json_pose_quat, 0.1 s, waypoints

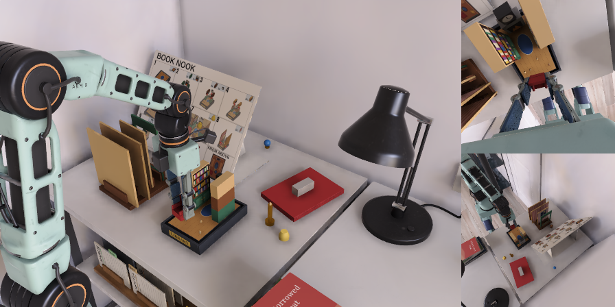R 375 142 103, 0 -1 -100, 6 -100 1, 35. Base. Camera -19 -599 817, 48 67 -57, 80 -60 -3
{"arm": {"position": [0.375, 0.142, 0.103], "rotation": [0.004, 1.000, 0.029, 0.001], "gripper": 0.035}, "base": [0.000, 0.000, 0.000]}

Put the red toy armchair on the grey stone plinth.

{"arm": {"position": [0.390, 0.172, 0.081], "rotation": [-0.001, 0.992, 0.122, 0.002], "gripper": 0.026}}
